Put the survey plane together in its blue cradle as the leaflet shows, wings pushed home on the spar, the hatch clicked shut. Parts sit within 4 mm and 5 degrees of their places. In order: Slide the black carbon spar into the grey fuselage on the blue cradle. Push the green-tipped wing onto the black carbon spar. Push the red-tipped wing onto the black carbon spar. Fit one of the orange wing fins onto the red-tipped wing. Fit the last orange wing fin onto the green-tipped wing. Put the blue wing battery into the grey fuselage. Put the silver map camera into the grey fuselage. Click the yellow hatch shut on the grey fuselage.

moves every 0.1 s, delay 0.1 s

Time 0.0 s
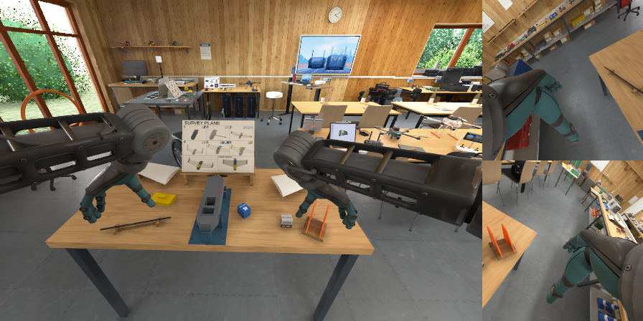C530 R554593337498600502600502491096t515488623i521606624m504606625r487607622e578533263 L430579332503600505598496517096t515512623i521394624m504394625r487393622e409526255 E501531

hold
R500497500 L500497500
R500490500e500491500 L500490500e500491500
R500481500e500482500 L500481500e500482500
R500475500e500476500 L500475501e500476500
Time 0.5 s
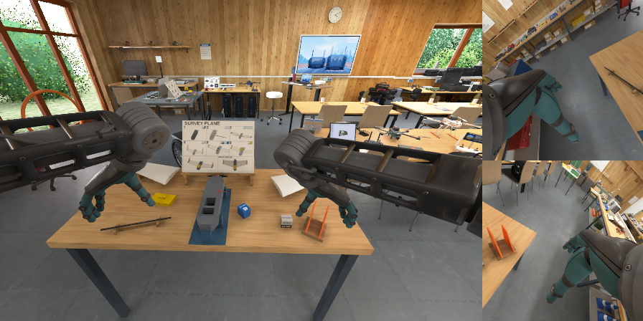C531 R554591337498600502600502491096t515488623i521606624m504606625r487607622e578533263 L430577331503600504598496517096t515512623i521394624m504394625r487393622e409526255 E501531

R500475500e500476500 L500475500e500476500
R500477500e500477500 L500477500e500477500
R500483500e500480501 L500483500e500479500
Re500489501 Le500488501
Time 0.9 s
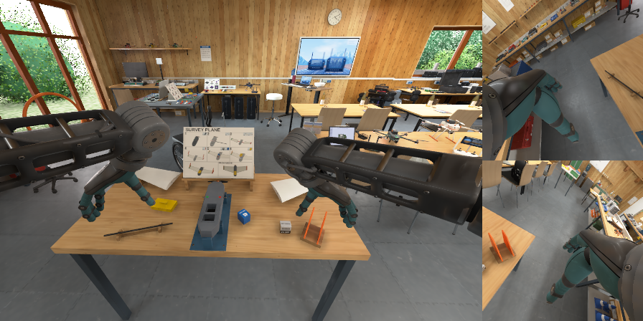C531 R552591337498600502600502491096t515488623i521606624m504606625r487607622e577534262 L428577331503600505598496517096t515512623i521394624m504394625r487393622e407526254 E501531

hold
hold
hold
hold
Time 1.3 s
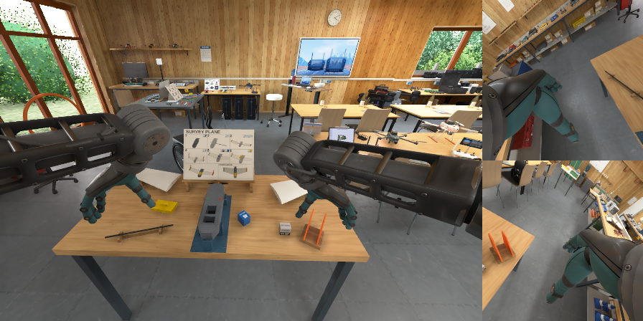C531 R552596333498600502599502490096t515488623i521606624m504606625r487607622e576537259 L428582329503600505599496516096t515512623i521394624m504394625r487393622e406529252 E501531

hold
B504500500
B514500500
B529500500
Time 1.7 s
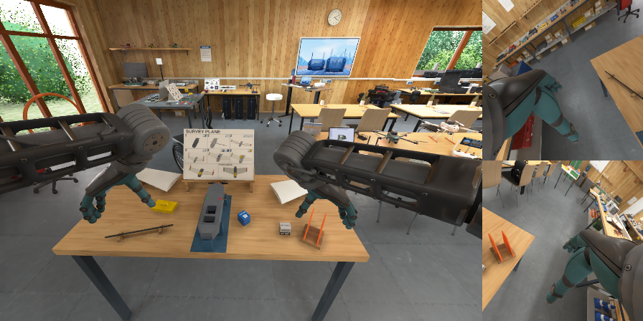C531 R552596334498600502599502490096t515488623i521606624m504606625r487607622e575537259 L428582329503600504599496516096t515512623i521394624m504394625r487393622e406529252 E501531

B543500501
B555499501
L500499501 B562499501
B566500500
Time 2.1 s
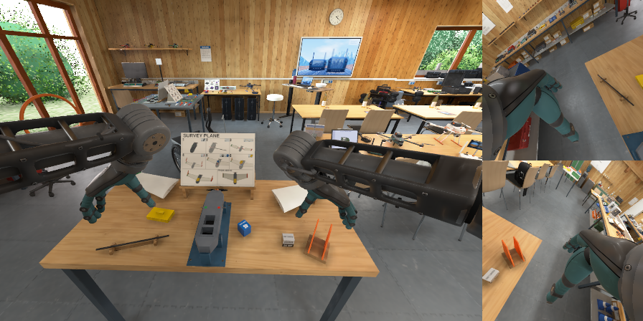C531 R555593339498600502600502490096t515488623i521606624m504606625r487607622e579533262 L431579334503600505599496516096t515512623i521394624m504394625r487393622e409526254 E501531

B565500500
B561499501
B552499501
B541500500
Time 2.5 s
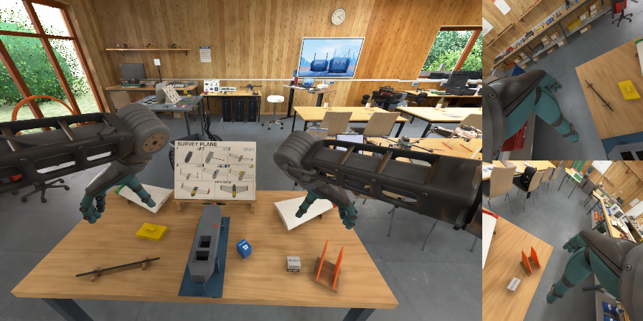C531 R555595339498600502600502491096t515488623i521606624m504606625r487607622e580536262 L431581333503600505598496517096t515512623i521394624m504394625r487393622e410528253 E501531

B527500500
B513500500
hold
hold
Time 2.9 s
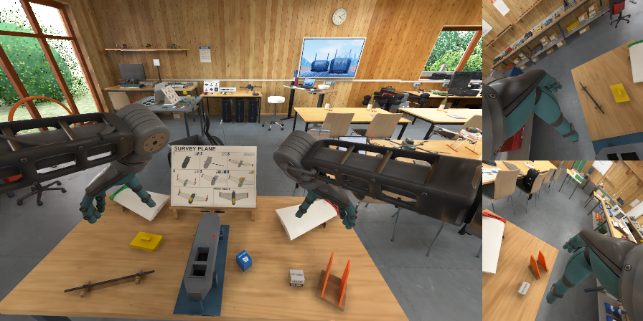C531 R553593341498600502600502490096t515488623i521606624m504606625r487607622e577534266 L430579335503600505599496516096t515512623i521394624m504394625r487393622e408526258 E501531

hold
hold
hold
hold
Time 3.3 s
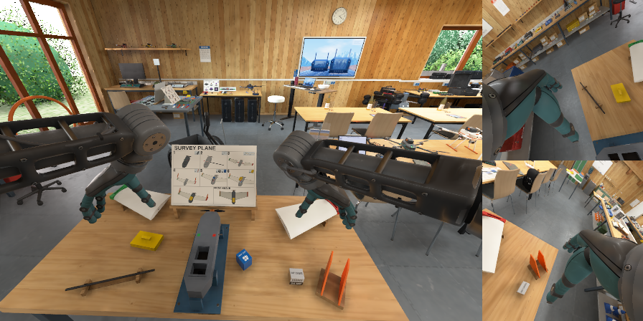C531 R552592335498600502600502492096t515488623i521606624m504606625r487607622e577532261 L428578328503600505598496518096t515512623i521394624m504394625r487393622e407525251 E501531

hold
Li501500500r500507501
Li502500500m501500500r500533498
Lm502500500r502561474
Li502500500r502554453
Lr504529451
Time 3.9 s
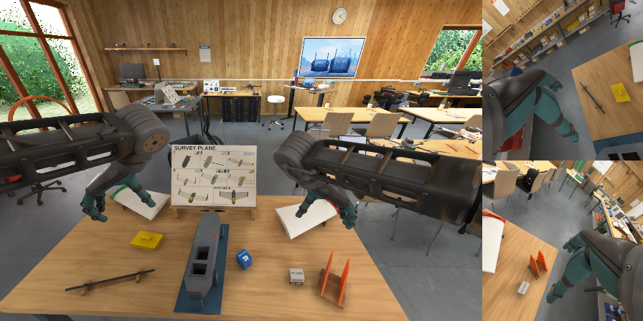C531 R552592335498600502600502492096t515488623i521606624m504606625r487607622e577532261 L428578328503600505598496518096t515512623i523395624m505394625r486431617e407525251 E501531

Lr501507474
hold
Lr500500495
R497501499500499501500 Lt500490501i500514501m500511500
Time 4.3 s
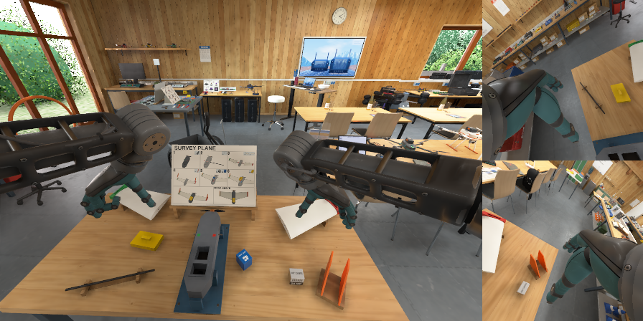C531 R552592335498600502600502492096t515488623i521606624m504606625r487607622e577532261 L428578328503600505598496518096t515512623i524395624m506394625r490460571e407525251 E501531

R491504498499498504500 Lt500488501i500515501m500512500
R482509496498495509500 Lt500486501i500513500m500512500
R469515494496492514500 Lt500488500i500509500m500512500
R459520491495490519500 Lt500494500i500505500m500510500
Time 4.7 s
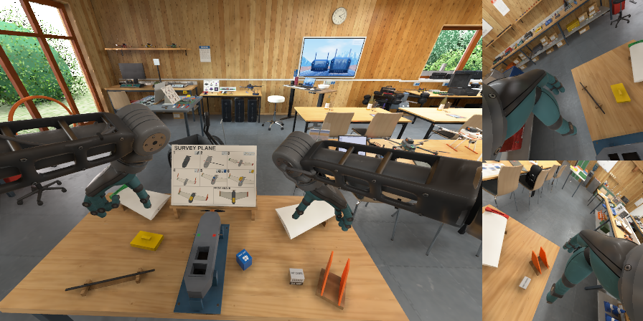C531 R548593334492600501600508495096t515488623i521606624m504606625r487607622e578533261 L428578328503600505598496518078t515500624i524410625m506406625r490460566e407525251 E501531

R452523490494488522500 Lt500495500i500504500m500505500
R451524490494487523500 Lt500496500
R449524490494487523500e504518509 Lt501484499i499508500m500506499r500500498
R450522489494488523500e503518509 Lt500496500i500502500m500503500r500500499
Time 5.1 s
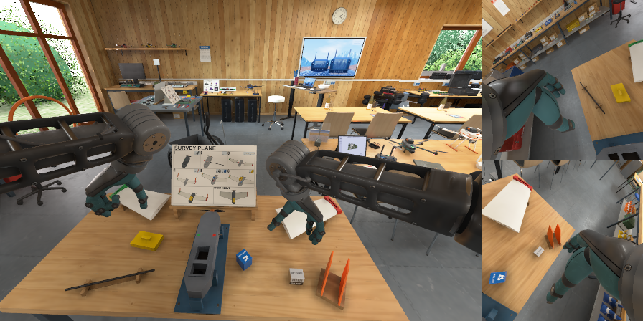C531 R529602330466593490593535509096t515488623i521606624m504606625r487607622e581539264 L428578328503600505598496518062t515492624i524416625m506414625r490460566e407525251 E501531

R451516488495489524500e505519508 Lt500502500i500498500m501500500r500500501
R453509487496490525500e508520507 Lr500500501
R454501486496492526500e509519505 Lt500504500m500498500
R455495486496493526500
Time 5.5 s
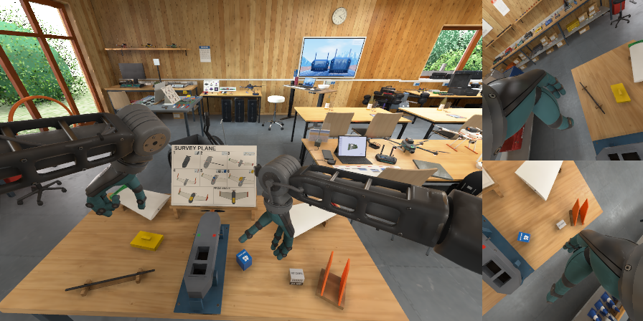C531 R508608324440577476574564519096t515488623i521606624m504606625r487607622e582546267 L428578328503600505598496518058t515489624i524416625m507416625r490460566e407525251 E501531

R456491486497493526500
R457490485497494526500
R458488485497495526500
R462484488498496527500
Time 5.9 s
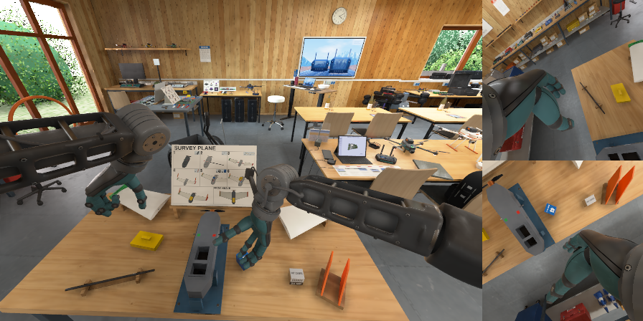C531 R490604318420550466545587521096t515488623i521606624m504606625r487607622e585554269 L428578328503600505598496518060t515490624i524416625m506416625r490460566e407525251 E501531

R467478491498497527500
R473472493498499527500
R478467495498501527500e511519499
R481465497499503527500
